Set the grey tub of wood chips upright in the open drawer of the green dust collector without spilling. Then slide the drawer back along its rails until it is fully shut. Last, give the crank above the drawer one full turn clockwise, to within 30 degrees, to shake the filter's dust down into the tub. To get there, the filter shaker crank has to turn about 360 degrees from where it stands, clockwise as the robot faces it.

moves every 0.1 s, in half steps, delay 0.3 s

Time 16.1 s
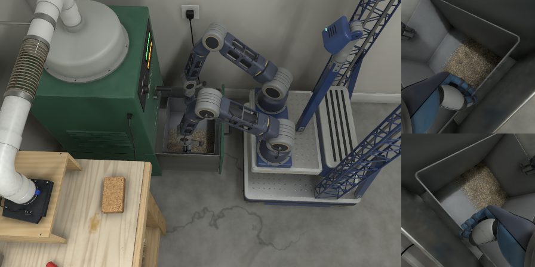C564 R488911502502583556497556417003t512531604i515546605m504548606r490545602e517784505 L484911418497583444496444418003t513466604i518450605m503448605r489451602e509782418

Rt500499500i500501500m500501500r500501500 Lt500501500i500499500m500499500r500499500
Rt500497500i499503500m500504500r500503500 L501500498t500503500i500497500m500497500r500497500
Rt500495500i499505500m500506500r500505500 Lt500505500i500495500m500495500r500495500
Rt501490500i500512500m500510500r500510500 Lt500512500i500492500m500492500r500490500
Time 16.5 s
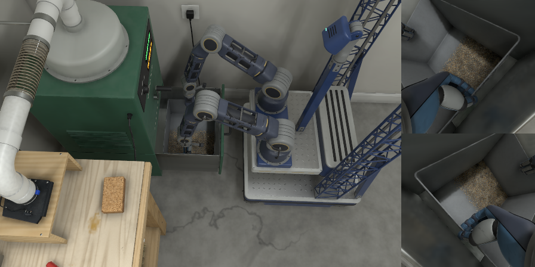C564 R488914502502583556497556417005t512530604i516546606m504548606r490545602e516786504 L484914418497583444496444418005t513466604i517450605m503448605r490451602e508785418

Rt501493500i501512499m500507500r500510500 Li500491500m500496500r500493500
Rt501496500i502507500m500504500 Lt500507501i500497501m500499500
Ri502501500 Li500501501
hold
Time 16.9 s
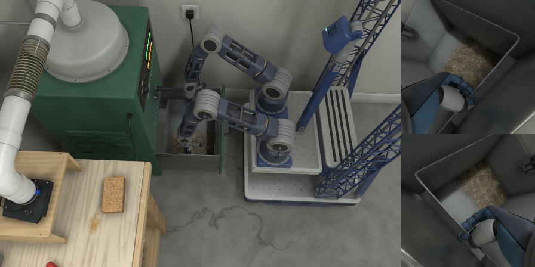C564 R488914502502582557497557418016t512525605i515552606m504554605r490551602e515786504 L484915418497582443496443418015t513472604i517444605m503443605r489445602e508785418

hold
Ri500499500
L500498500
hold
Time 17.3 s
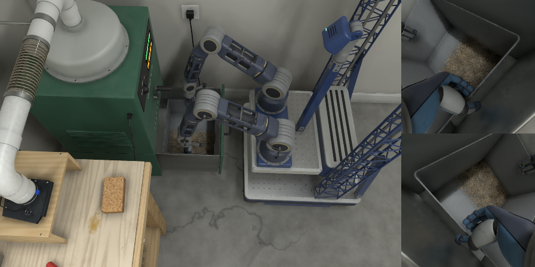C564 R488914502502582557497557418025t512521604i518558605m504558605r490558602e515786504 L484915418497582443497443418024t512479605i517442606m503442605r490441602e508785419

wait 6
R500476500 L500470502
R501450498 L501440504
R501430496 L501416504
R501420494 L503408505
R501414494 L500400510
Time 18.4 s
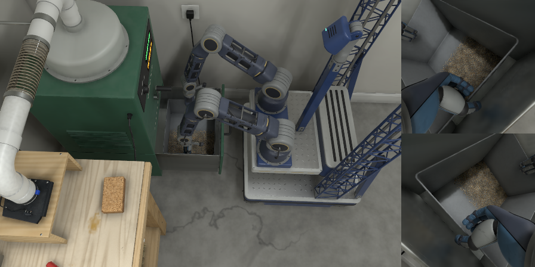C564 R488910502502582557496557418025t512521605i518558605m504558605r490558602e517782504 L484909418497582443497443418024t512479605i517442606m503442605r490441602e511780419

R500410492 L503398514
R500410490 L510408516500500498500e558442513
R499410488 L519422520i500501500m500501500r500501500
R501410485 L536438524499500496500
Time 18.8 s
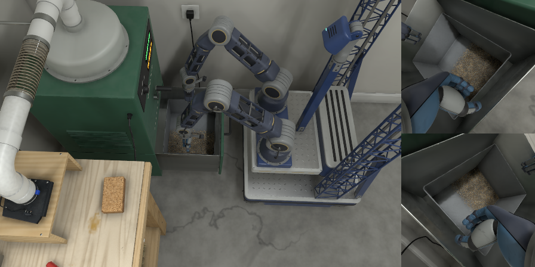C564 R488894500502582557497557418025t512521605i518558605m504558605r490558602e524773504 L484891420497582443497443418024t512479605i517442606m503442605r490441602e519768419

R500410482 L553452527497498495500t500499500r500502500
R500414475500498502500 L573472532496498493500r500501500
R499414469499496506500t500498500i500502500m500501500r500502500 L588486535496500493500t500498499i500502499r500501500
R500416465497496507500 L597492537496500491500t500499500i500501500m500501500r500501500
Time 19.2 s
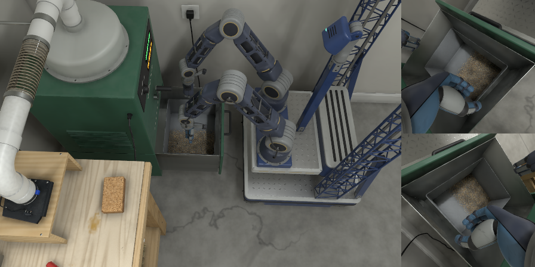C564 R488873497502582557497557418025t512521605i518558605m504558605r490558602e537759502 L492875425499582442495442419023t512479605i517443606m503443605r490442602e533755422

R501420461496496507500t500497500i500503500m500503500r500503500 L599494537495500489500t500499500m501500500r500502500
R500422455496494509500 L599496537497500488500t500495499i500503500m500501500
R501424451498494509500t500497500i500503500m500503500r500503500 L599496537497500488500t500498500i500502500m500502500
R501424451498494509500m500502500 L599502537495500487500t500495499i500504499r500501500
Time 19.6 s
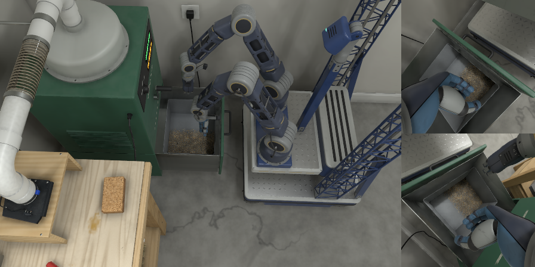C564 R487857491497583556497556417027t512519605i518559605m504559606r490560602e545751498 L509873432504580440492440420021t513477604i517444605m503443605r490444602e541751426

R499424451496494509500t500497500i500503500m500503500r500503500 L599508537495500487500t500500501i500501500m500503500r500501500
R498424449496494509500 L598520533495500489500t500496499i500503499m500501500r500501500e515506540
R500426449498494509500t500496500i500503500m500503500r500503500 L595532529498500490500t500502500i500499500r500501500e505514546
R500426449498494509500 L585548523498500490500t500501500i500499500m500501500e487528548
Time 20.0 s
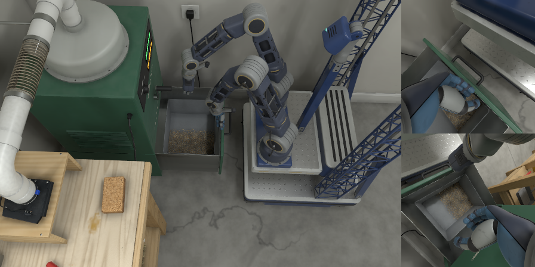C564 R487841480489584554497554416033t512516605i518562605m504562606r490563602e555744491 L530873440511577437487439422014t513473604i517447605m503445605r490445602e548748430

R498426449496494509500i500502500m500502500r500503500 L572558520498500492500m501500500r500501500e471542550
R493430450496496509500 L551570515t500495499i500502500m500501500
R483436455498496509500i500501500r500501500 L533580509500500498500t500501500i500499500
R468448460 L515584505500500498500t501494498i500503499m500502499
